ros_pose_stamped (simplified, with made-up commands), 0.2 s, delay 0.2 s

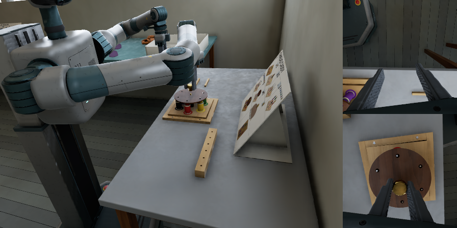R 485 239 127, 0 0 -100, -89 45 0, 30. L 325 497 163, 0 0 -100, 3 100 0, 70. Base. Camera 579 -788 583, -16 85 -50, 99 13 -10
right_pose: {position: {x: 0.4850, y: 0.2393, z: 0.1269}, orientation: {x: 0.526, y: -0.851, z: -0.001, w: 0.001}}
right_gripper: {position: 0.0305}
left_pose: {position: {x: 0.3245, y: 0.4967, z: 0.1626}, orientation: {x: 0.014, y: 1.000, z: 0.000, w: 0.001}}
left_gripper: {position: 0.0702}
base: {forward: 0.0000, left: 0.0000, turn_left: 0.000}

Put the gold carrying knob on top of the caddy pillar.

right_pose: {position: {x: 0.4852, y: 0.2387, z: 0.1222}, orientation: {x: 0.527, y: -0.850, z: -0.002, w: -0.001}}
right_gripper: {position: 0.0256}
left_pose: {position: {x: 0.3244, y: 0.4968, z: 0.1626}, orientation: {x: 0.013, y: 1.000, z: 0.000, w: 0.002}}
base: {forward: 0.0000, left: 0.0001, turn_left: 0.000}
